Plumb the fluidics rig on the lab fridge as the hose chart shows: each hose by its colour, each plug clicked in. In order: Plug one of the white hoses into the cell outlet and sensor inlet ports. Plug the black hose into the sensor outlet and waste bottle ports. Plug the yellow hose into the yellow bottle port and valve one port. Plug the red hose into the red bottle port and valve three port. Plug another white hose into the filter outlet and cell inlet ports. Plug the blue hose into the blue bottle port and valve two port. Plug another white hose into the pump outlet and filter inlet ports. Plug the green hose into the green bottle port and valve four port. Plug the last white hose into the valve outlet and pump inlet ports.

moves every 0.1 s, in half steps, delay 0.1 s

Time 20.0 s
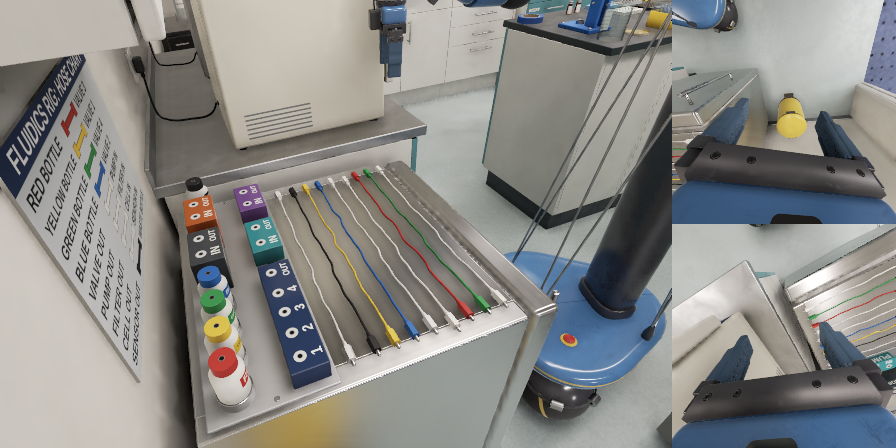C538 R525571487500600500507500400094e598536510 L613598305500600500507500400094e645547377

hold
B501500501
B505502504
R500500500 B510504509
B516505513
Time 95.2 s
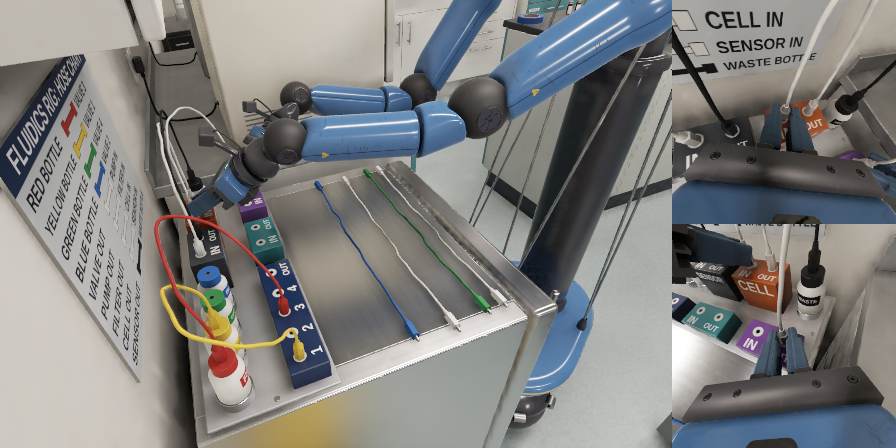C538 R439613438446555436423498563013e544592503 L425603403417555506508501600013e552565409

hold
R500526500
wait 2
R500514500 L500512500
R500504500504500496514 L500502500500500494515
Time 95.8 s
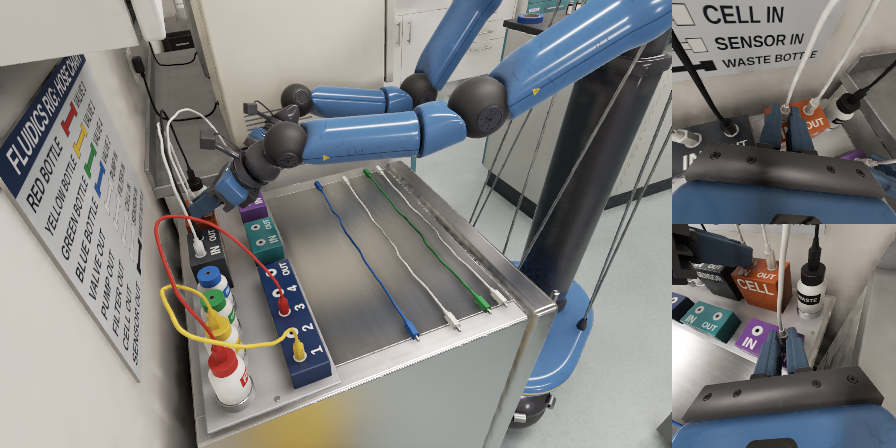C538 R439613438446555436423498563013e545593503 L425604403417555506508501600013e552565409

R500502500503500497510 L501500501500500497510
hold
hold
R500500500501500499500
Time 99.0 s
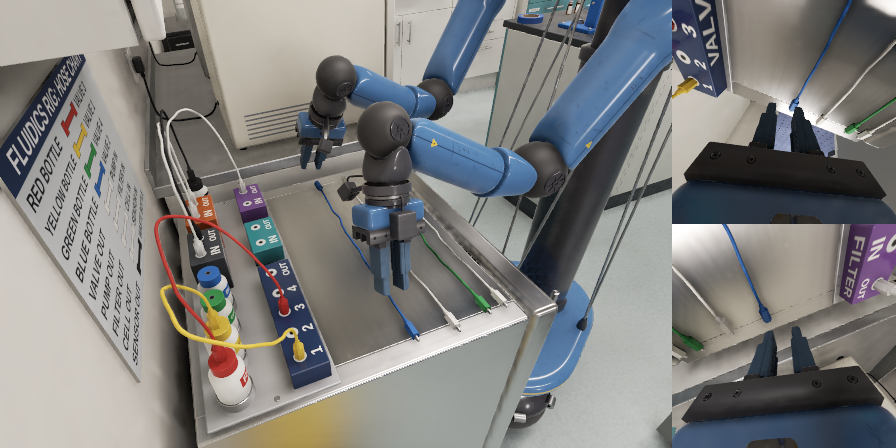C538 R477612453468590529408476470023e551590485 L513612353503590458589517543023e580592402

R511526500527490497500 L523530478484512480500
R506526500521494497500 L510526490486510485500
R501516501511496498500 L503516500492506491500
R501508501504498499500 L501506501
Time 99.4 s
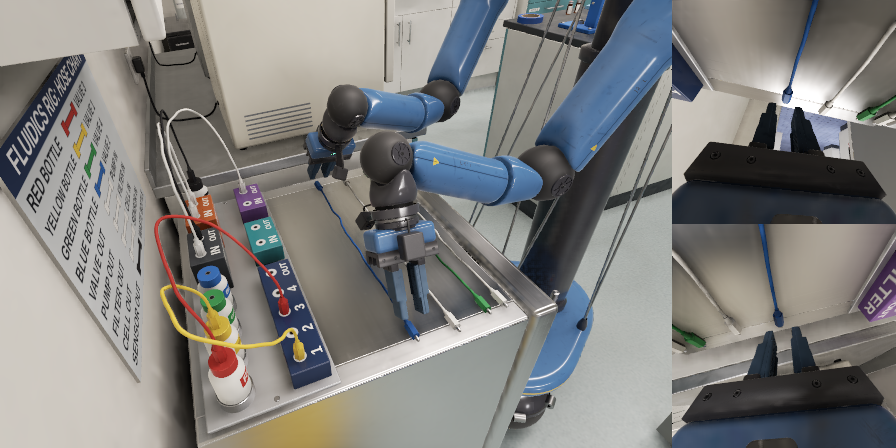C538 R480618453467583544410486459023e554590482 L519618348512583445594507532023e584595404

hold
hold
hold
hold
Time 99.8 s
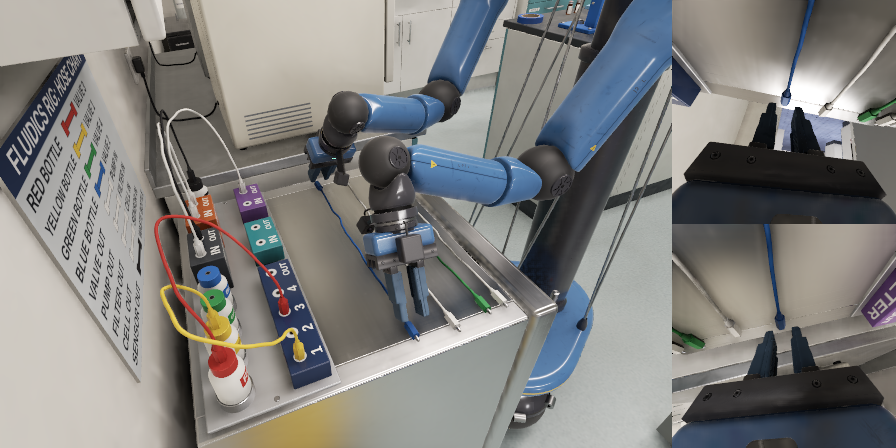C538 R480619453467583545410487458023e554590482 L519619348513582444595506531023e584595404

L499500501
R500500503 L498500504 B500501500
R498498507 L498498507 B500503500
R495498510 L497498508 B500505500
R495500513 L497500511 B500507500
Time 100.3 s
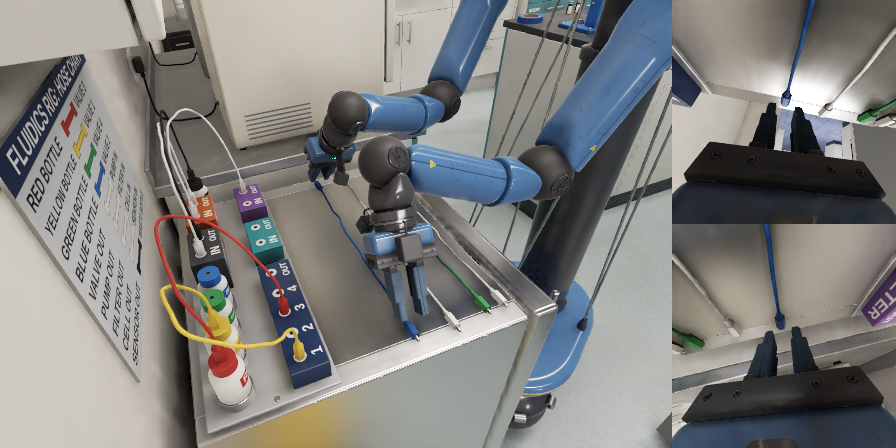C538 R480619454467583545410487458023e554590481 L519619348513582444595506531023e584595404

R494500514 L495500515 B500509500
R494498517 L494500520 B500510500
R492498521 L492500521 B500512500
R491500525 L492500524 B500513500
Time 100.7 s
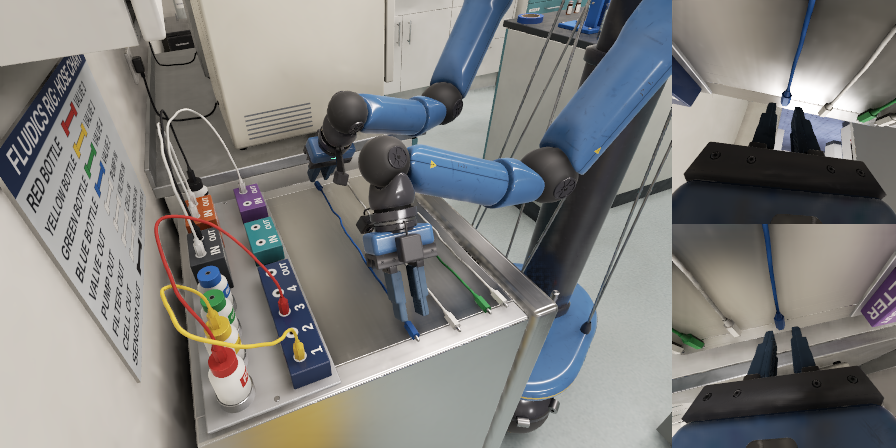C538 R480619453467583545410487458023e555591480 L519619348513582444595506531023e585595402

R492500527 L491500525 B500514500
R492500527 L489500526 B500514500
R490498528 L490500528 B500515499
R490498528 L492500529 B500516500
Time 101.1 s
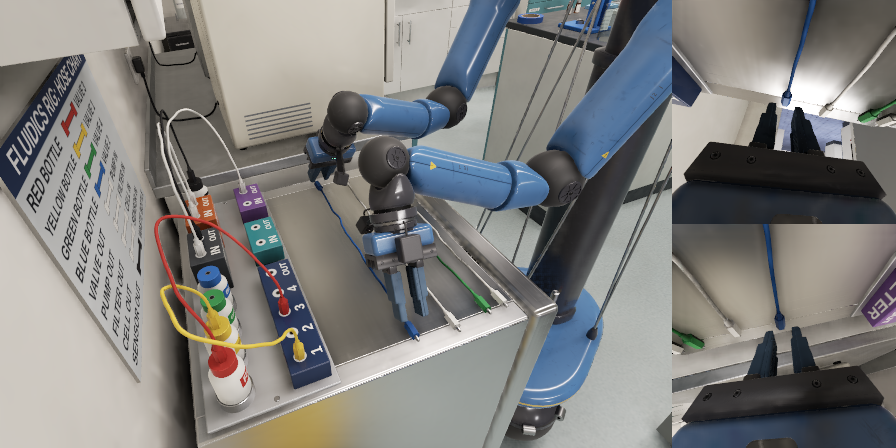C538 R480619454467583545410487458023e557592477 L519619348513582444595506531023e586594398

R489500529 L491498528 B500516500
R491500528 L489500526 B500515500
R492500527 L491500528 B500514500
R491500525 L492498527 B500513500
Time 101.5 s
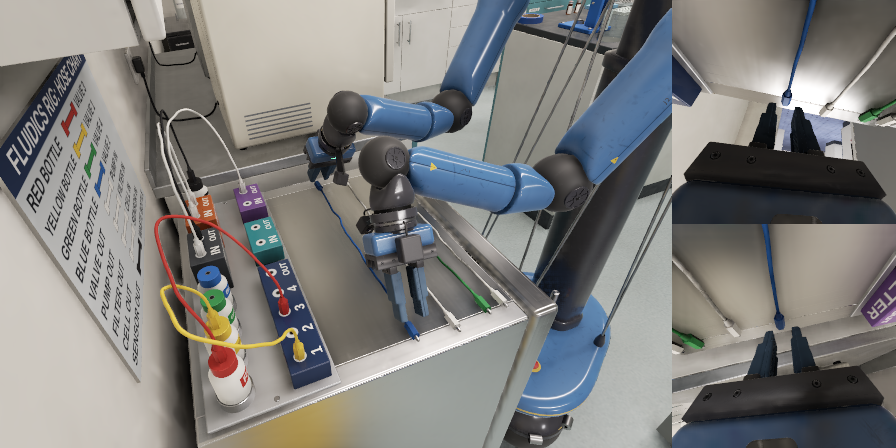C538 R480619453467583545410487458023e560594473 L519619348513582444595506531023e587594393

R491498522 L491498525 B499512500
R492498521 L492500521 B499512500
R495498518 L494500517 B500510500
R497500514 L495498513 B501508499
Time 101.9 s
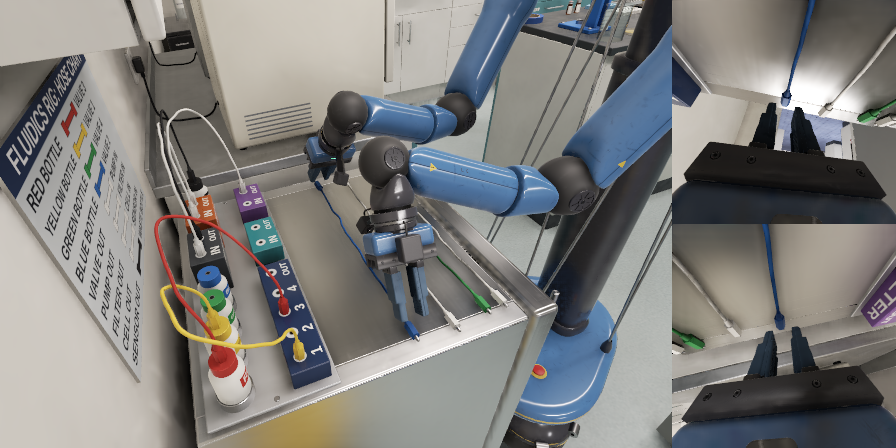C538 R480619453467583545410487458023e562594471 L519619348513582444595506531023e588593390

R495502513 L497500511 B500506500
R495502510 L495500510 B500504500
B500502500
hold
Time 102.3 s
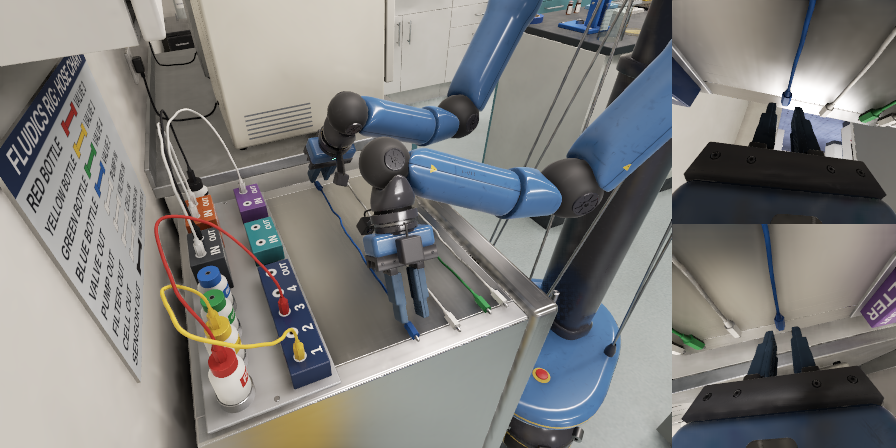C538 R480619453467583546410487458023e562595470 L519619348513582444595506531023e588593389

hold
R500498500
hold
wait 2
R500506500504506493500 L501506501502498496500
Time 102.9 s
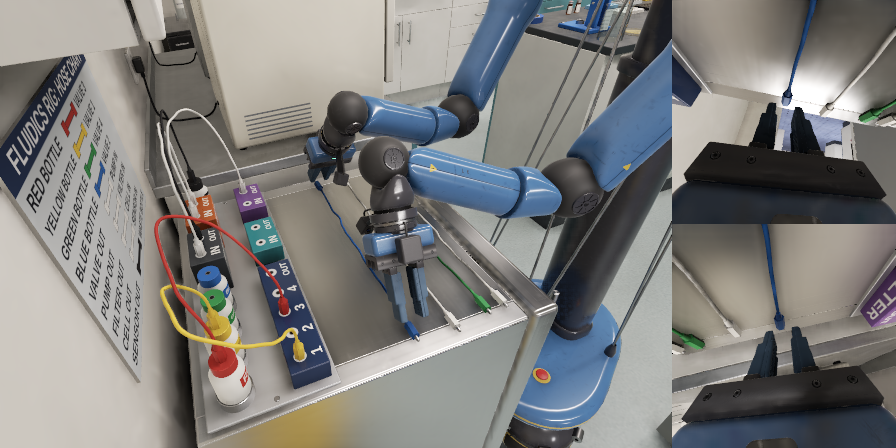C538 R480619453467583545410487458023e562595469 L519619348513582444595506531023e588593389

R499516501509512486500 L503514500502496493500
R499522501509512486500 L501522499502494493500
R499524501509508489500 L499524499502496493500
R500520500 L500520500502498496500
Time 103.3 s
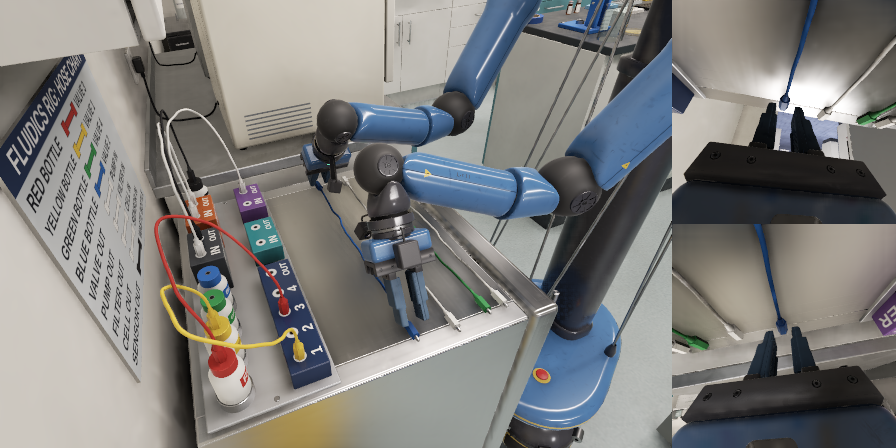C538 R480622453477582552407497464023e558591467 L519622348518582446594502534023e586592389

R500516500501502499500 L501516501
R503508500 L501508501
hold
hold
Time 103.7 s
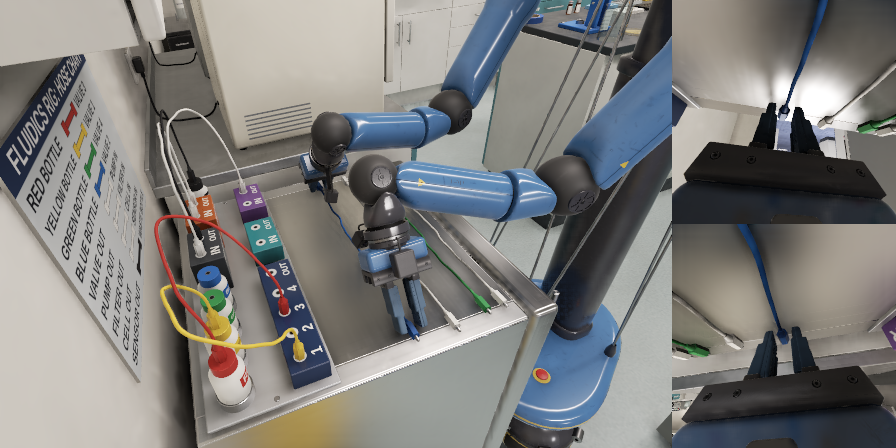C538 R480625453480582554406500466023e557590466 L519626348520582446594500535023e586591388

R500502500499500499477 L500502500500500500477
hold
hold
hold
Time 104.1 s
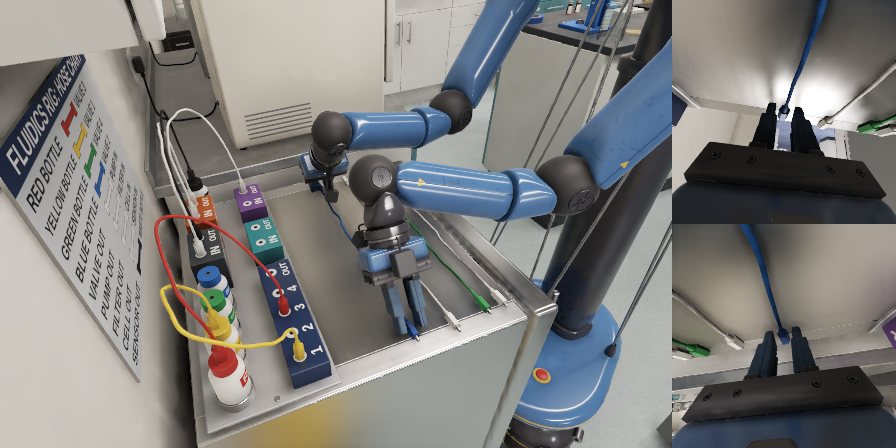C538 R480625453480582554406500466021e557590466 L519626348520582446594500535023e586591388

hold
hold
hold
hold
R499486499491504503500 L499488501507496507500
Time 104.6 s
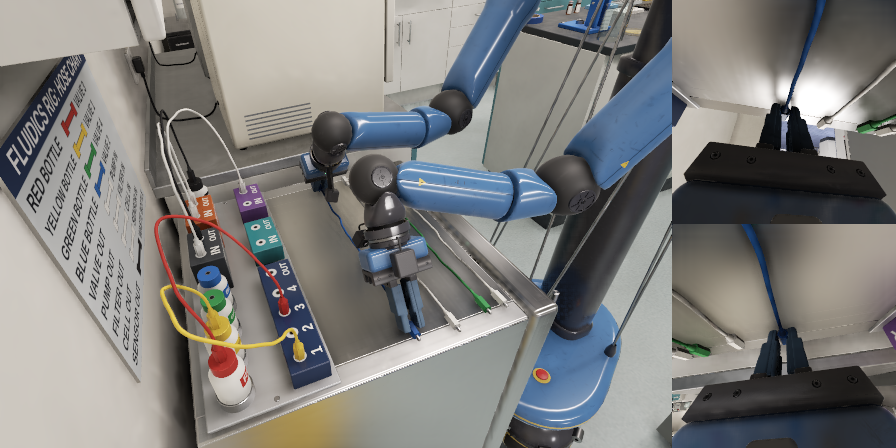C538 R480625453481582554406500466013e557590466 L519626348520582446594500535013e586591388

R500472494480508505500 L497472503514490517500
R498460486473510509500 L494462503515490525500
R497456479470510512500 L491458503515490527500
R493454469468510513500 L486456497515490530500
